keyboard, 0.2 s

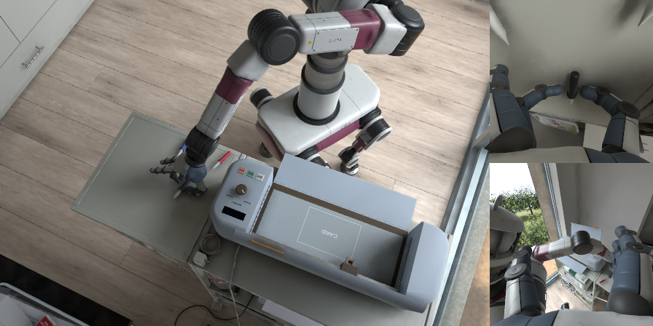R -7 595 907, 35 7 -94, -94 3 -35, 126, tips 0 -75 145, 23 74 147, 0 74 147, -23 74 147. L -220 1186 478, -36 92 -16, 80 21 -56, 24, tips 0 22 129, 23 -95 135, 0 -20 130, -23 -98 133. Camera 2092, -3 91 42, 100 3 0

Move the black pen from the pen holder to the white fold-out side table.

L> r11 index 0 -3 -2 ring 0 -1 -1
